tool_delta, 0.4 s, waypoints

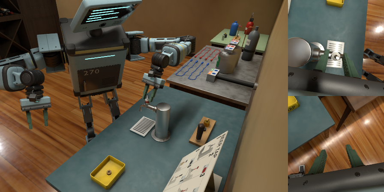R -456 580 651, 6 91 -41, -79 -21 -58, 50. L 32 558 851, -29 89 -35, -79 -2 61, 35. Base. Camera 1533, 1 54 84, 100 -2 0

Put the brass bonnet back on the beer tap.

R500500500 L512500475500500500500 B500500500
